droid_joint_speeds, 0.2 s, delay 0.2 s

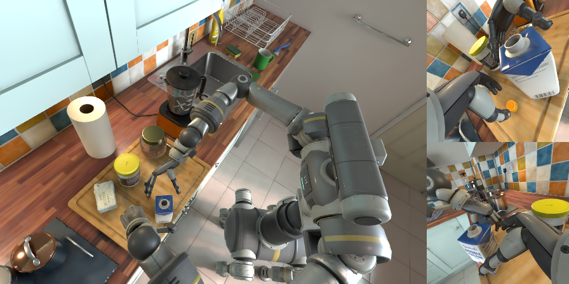R joints 104 38 -100 101 -94 17 -112, 626 51 119, -22 79 -57, 96 27 0, 81, tips 13 -9 104, 18 87 105, 3 88 105, -10 88 102, -24 87 86. L joints 97 44 -82 86 94 -56 -17, 682 139 74, 0 0 -100, -57 82 0, 41, tips 13 -13 104, 20 -66 105, 5 -66 105, -8 -34 56, -18 -33 50. Torso joints 216. Camera 590 313 820, -13 -58 -81, -97 -8 21

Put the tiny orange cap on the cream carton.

[-0.21, -0.15, 0.16, -0.01, -0.55, 0.12, 0.43, 0.13, 0.000, 0.017, -0.002, 0.000, -0.017, 0.002, 0.000, -0.019, -0.002, 0.000, -0.014, 0.000, 0.005, -0.020, 0.006, -0.13, -0.01, -0.01, -0.03, -0.06, 0.11, -0.05, 0.68, 0.003, -0.051, -0.007, -0.005, 0.024, -0.003, 0.000, 0.028, -0.008, 0.000, -0.004, -0.013, -0.001, -0.004, -0.012, 0.000]
